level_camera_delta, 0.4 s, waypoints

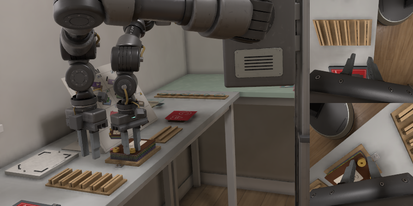R -109 448 1263, 0 100 0, -76 0 -65, 32. L -202 376 1052, 0 100 0, 77 0 -64, 32. Base. Camera 499, -2 24 97, 100 8 0

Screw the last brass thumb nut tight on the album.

R500499500500448500489 L500500500 B500500500
